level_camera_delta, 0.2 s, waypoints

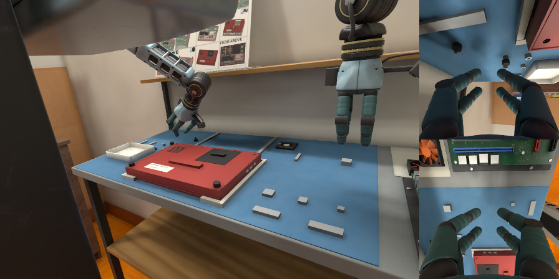R 258 146 408, 0 100 0, -57 0 -82, 26, tips 19 -21 131, 19 21 131, -19 21 131, -19 -21 131. L -141 205 837, -46 73 51, -72 2 -69, 25, tips 18 21 131, 19 -20 131, -19 -20 131, -19 21 131. Base. Camera 1073, -3 30 95, 99 11 0

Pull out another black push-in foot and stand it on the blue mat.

R500500500500500500501t500500500i500500500m500500500r500500500 L532512518510504512499i500500500m500500500r500500500 B500500500
